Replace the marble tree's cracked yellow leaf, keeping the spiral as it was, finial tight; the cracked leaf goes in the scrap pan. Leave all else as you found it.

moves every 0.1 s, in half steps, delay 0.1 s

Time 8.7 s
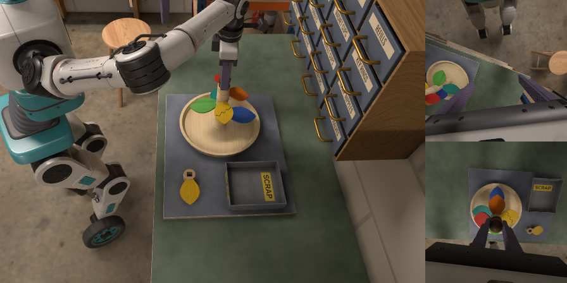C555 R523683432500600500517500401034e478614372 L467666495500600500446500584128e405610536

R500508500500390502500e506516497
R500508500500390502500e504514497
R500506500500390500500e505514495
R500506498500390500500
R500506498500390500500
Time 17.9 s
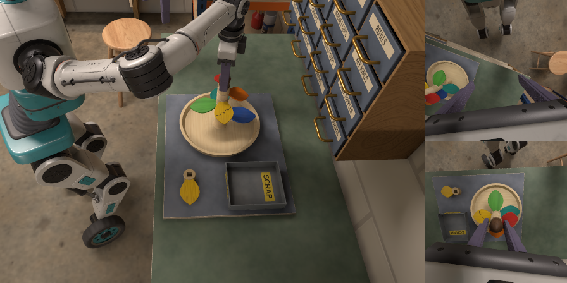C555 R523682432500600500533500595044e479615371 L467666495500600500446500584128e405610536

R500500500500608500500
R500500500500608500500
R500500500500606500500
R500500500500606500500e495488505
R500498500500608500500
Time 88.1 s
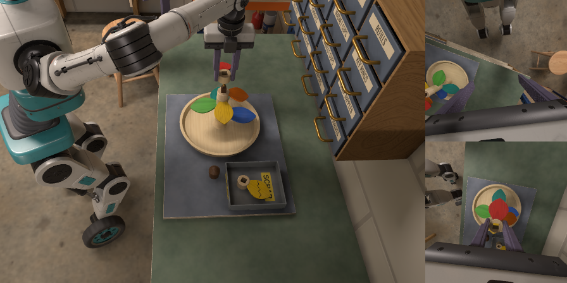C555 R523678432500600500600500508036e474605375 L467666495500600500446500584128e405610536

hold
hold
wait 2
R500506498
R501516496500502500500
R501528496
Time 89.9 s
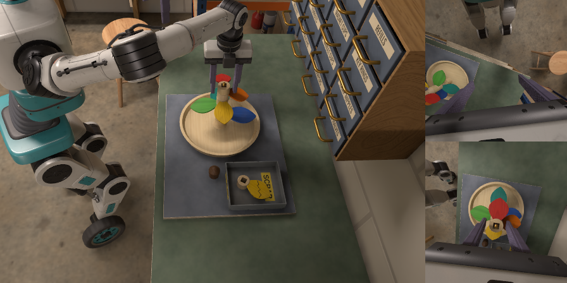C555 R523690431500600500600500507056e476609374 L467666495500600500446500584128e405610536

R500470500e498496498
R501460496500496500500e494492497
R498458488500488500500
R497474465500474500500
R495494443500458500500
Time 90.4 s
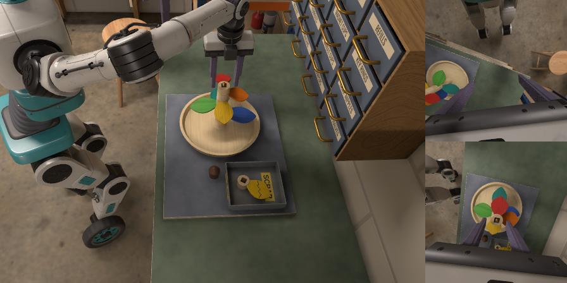C555 R523681428500600500598499518056e474608371 L467666495500600500446500584128e405610536

R492514422500442502500
R490530410498430502500
R490544406498428500500
R490552408500428500500
R491560412500432500500
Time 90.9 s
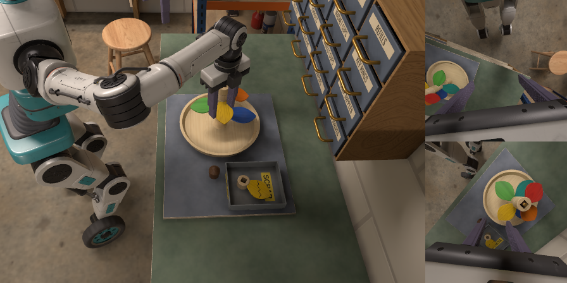C555 R520690404500600501569499573056e468622349 L467666495500600500446500584128e405610536

R493568418498438500500
R494576427498444500500
R494584437498450502500
R494588453498462502500
R496584467498474500500
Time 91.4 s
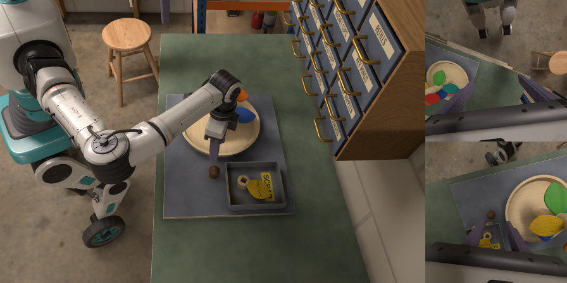C555 R519712385500600501525500597056e461644336 L467666495500600500446500584128e405610536

R496564481498486500500
R499540492
R500518498
R500504500500500498500
hold
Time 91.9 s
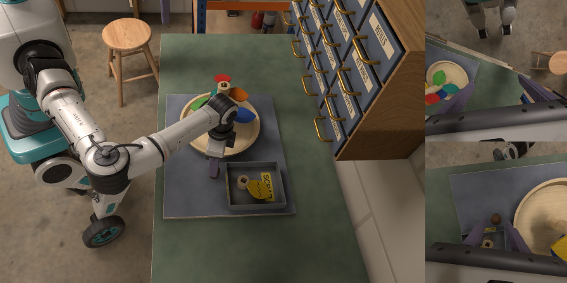C555 R518722383500600500519500598056e460648335 L467666495500600500446500584128e405610536

hold
hold
R502512500
R502526498
R500540498
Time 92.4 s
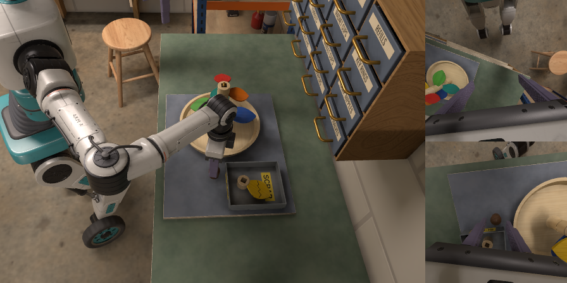C555 R518725382500600500519500598056e460648335 L467666495500600500446500584128e405610536

R500550500
R500544500e511488508
R500530500e507494507
R500516500e504498503
Re500502500
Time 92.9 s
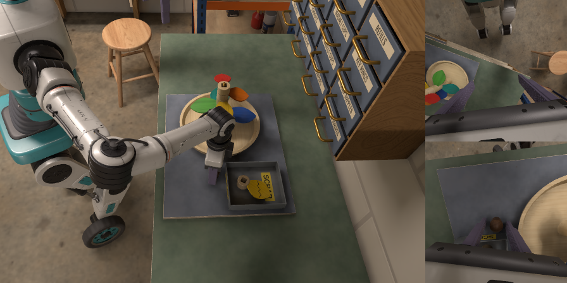C555 R518734382500600500519500598056e462645337 L467666495500600500446500584128e405610536

hold
R500500502500500500468
hold
hold
hold
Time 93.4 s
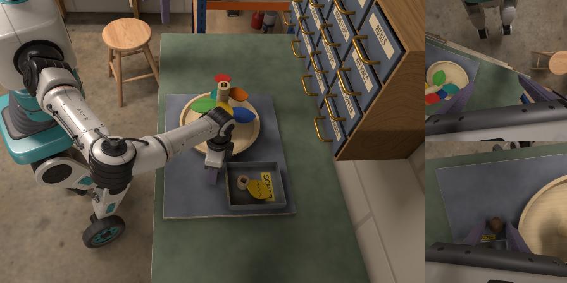C555 R518734383500600500519500598055e463645337 L467666495500600500446500584128e405610536

hold
hold
hold
hold
R500486500
R500468500
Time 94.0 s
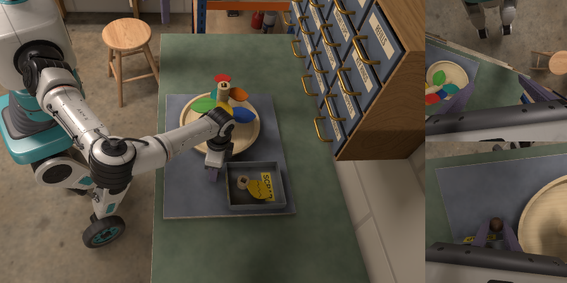C555 R518733383500600500519500598034e462645337 L467666495500600500446500584128e405610536

R501442506500498500500
R500420512500496500500
R501408522500492502500
R504404533500486502500e518448518
R504406545500482500500
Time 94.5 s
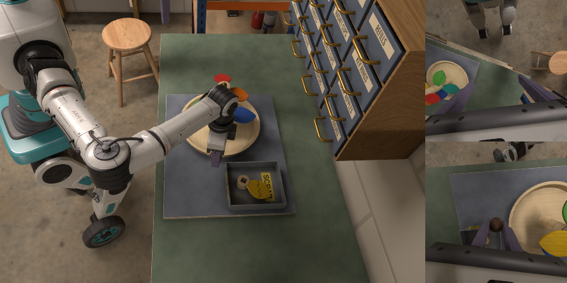C555 R519711387500600500512500599034e463641338 L467666495500600500446500584128e405610536

R503414553500480500500
R506418561500478500500
R507424570500474502500
R508430576500470500500
R508436580502470500500
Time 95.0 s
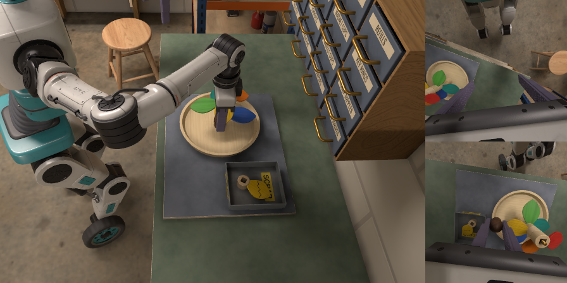C555 R520689405500600499488501599034e469621351 L467666495500600500446500584128e405610536

R509442584502468500500
R509450586500466500500
R509462582500468498500
R508474574502474498500
R505490551502482500500
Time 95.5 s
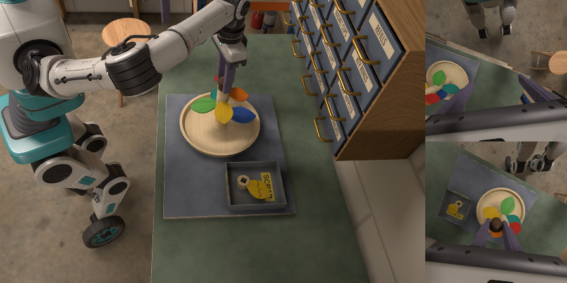C555 R523677428500600500460500592034e475609370 L467666495500600500446500584128e405610536

R503504527500488500500
R501506510
hold
R500500500
hold
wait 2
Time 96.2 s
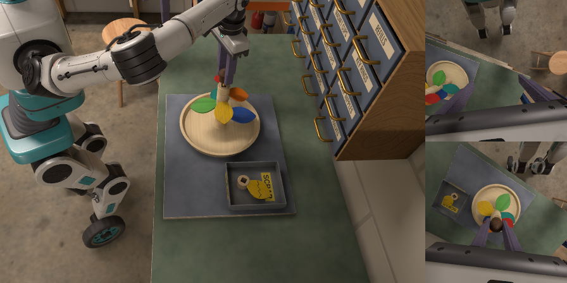C555 R523678432500600500455500589034e476609373 L467666495500600500446500584128e405610536

hold
hold
R500500498
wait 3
R502504500500498500500
R502510500500496500500
R502516500500496500500
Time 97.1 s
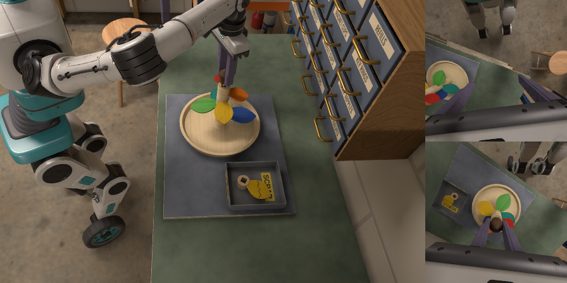C555 R523679431500600500454500589034e476609373 L467666495500600500446500584128e405610536

R500518500500494500500
R500516500
R500512500500496500500
hold
hold
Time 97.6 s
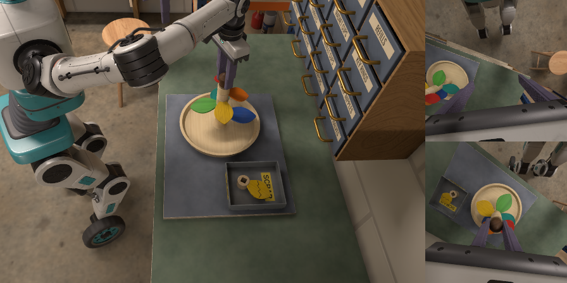C555 R523682432500600500450500587034e477611373 L467666495500600500446500584128e405610536

hold
R500504498500526500500
R500502498500554500500e498500498
R500502498500580500500
R500502500500600500500
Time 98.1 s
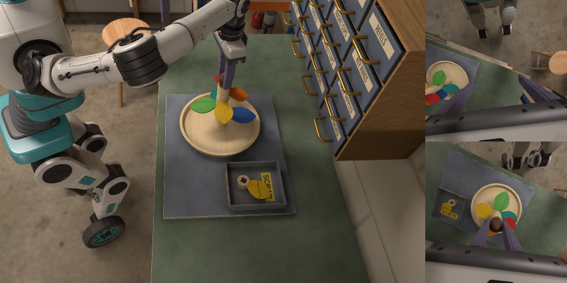C555 R523682432500600500485500599034e476610373 L467666495500600500446500584128e405610536

R500502500500608500500
R500502500500606500500
R500502500500608500500
R500502500500608498500e498496500
R502502500500608498500
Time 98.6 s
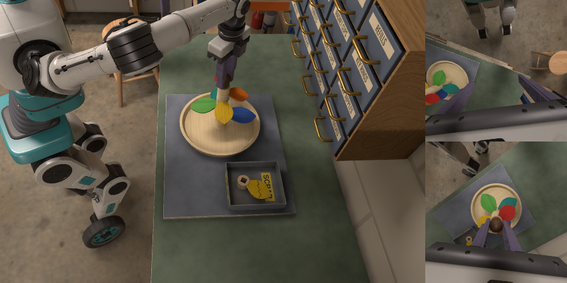C555 R523682432500600500577500564034e474606375 L467666495500600500446500584128e405610536

R502502500500608500500e502504498
R502502500500608500500
R502502500500608498500e501504496
R502502500500608498500
R502502500500608500500e500502498
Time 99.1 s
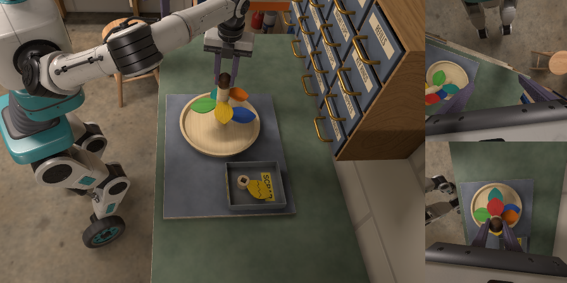C555 R523682432500600500594500466034e474605376 L467666495500600500446500584128e405610536

R502502500500608500500
R502502500500608498500e502502498
R502502500498608500500
R502502500500608500500e502504498
R502502500498608498500
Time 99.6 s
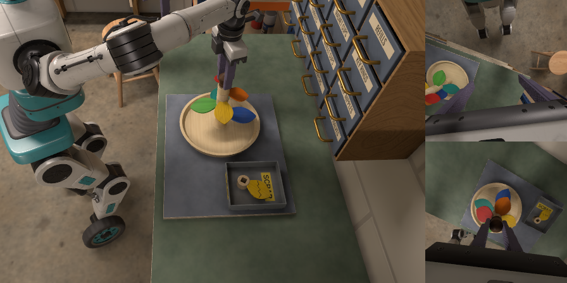C555 R523682432500600500519500402034e474606375 L467666495500600500446500584128e405610536

R502502498498608500500e502502500
R502502498498608500500e502504498
R502502498498608500500e502504500
R502502498498610500500
R502502498498610500500e500500502
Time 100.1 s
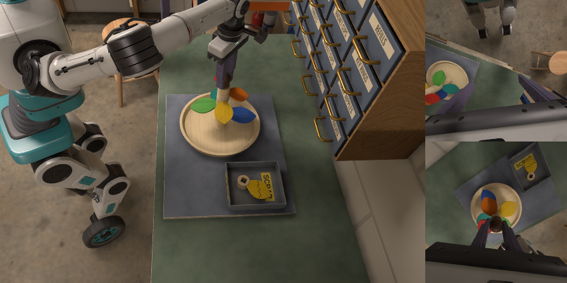C555 R523682432500600500425500434034e474605375 L467666495500600500446500584128e405610536

R502502498498608500500
R502502498500604500500e495490507
R502502498500588500500
R502502498500566500510
R502502498500536500500
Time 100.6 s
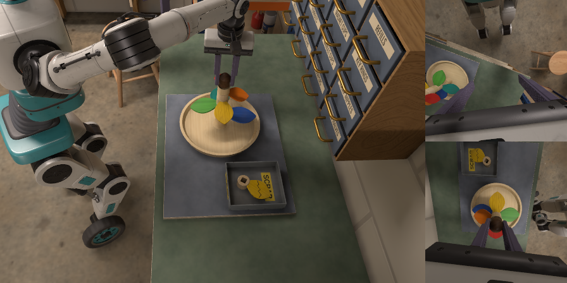C555 R523682432500600500401500515034e473603377 L467666495500600500446500584128e405610536

hold
hold
R500502500
hold
hold
hold
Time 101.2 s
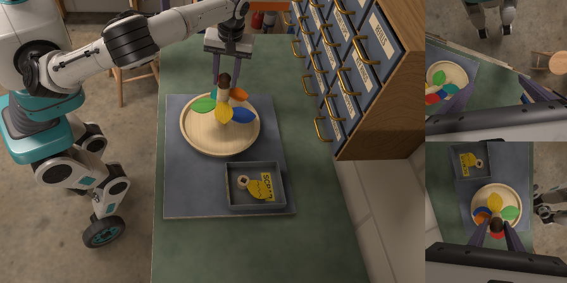C555 R523683432500600500402500520044e473603377 L467666495500600500446500584128e405610536

hold
hold
R500498502
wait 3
R500500500500476500500
R500500500500446500500
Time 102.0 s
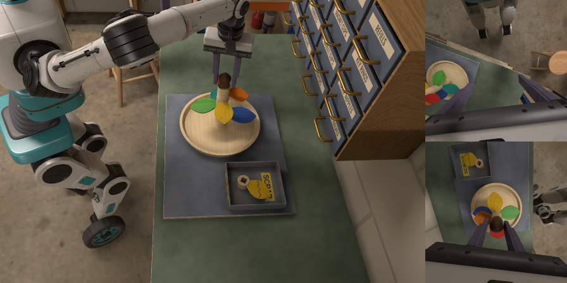C555 R523682432500600500401500512044e473603377 L467666495500600500446500584128e405610536

R500500500500420500500
R500500500500402500500e514522488
R500500500500394500500
R500500500500394500500
R500500500500394500500e509520491
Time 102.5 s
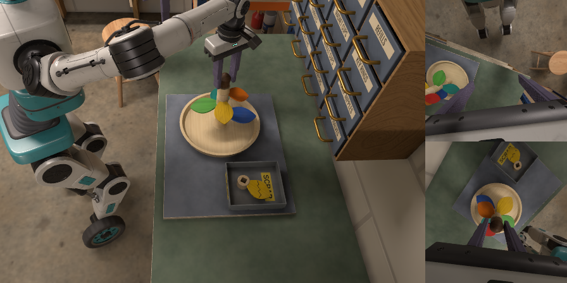C555 R523682432500600500429500429044e475608374 L467666495500600500446500584128e405610536

R500500500500392500500
R500500500500392500500
R500500500500392500500e509518493
R500498500500392500500
R500500500500392500500
